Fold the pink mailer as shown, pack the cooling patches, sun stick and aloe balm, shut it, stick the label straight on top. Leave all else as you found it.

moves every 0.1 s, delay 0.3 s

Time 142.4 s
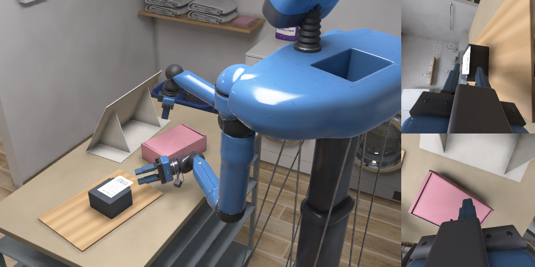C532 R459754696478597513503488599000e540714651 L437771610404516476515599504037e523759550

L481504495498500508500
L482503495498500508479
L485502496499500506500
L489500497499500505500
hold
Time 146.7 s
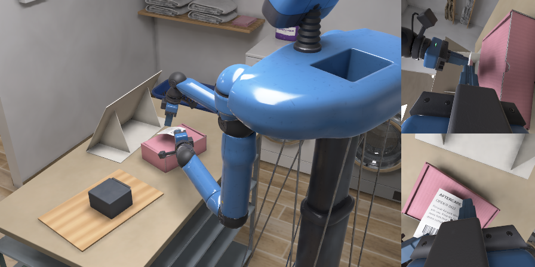C532 R462762694477597513503487599000e544721648 L475758673482509598508599492000e525759546

L501501499500501500500
hold
hold
hold
hold
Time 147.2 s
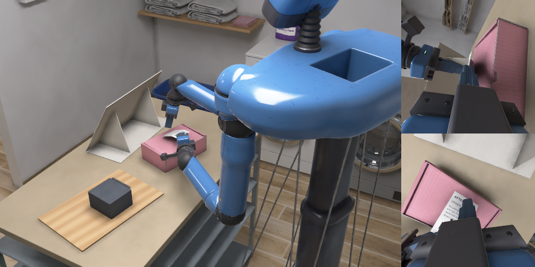C532 R463764693478597513503487599000e544722648 L478764676487509599508599492000e524759548

R500499499 L500499500
hold
hold
L500501500
R502507498 L500504500
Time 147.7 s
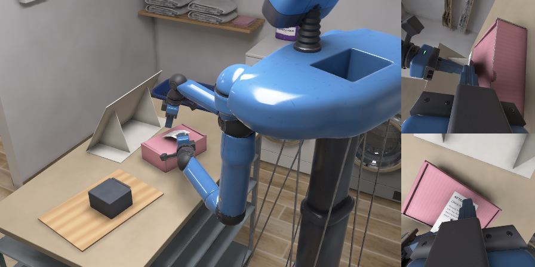C532 R463764693477597513503487599000e544722648 L478764676487510599508599491000e524759548

R503514496 L500507500500499500500
R502516496 L500508500
R502515498 L501507500
R502514499 L500503500
R501511500 L500501500
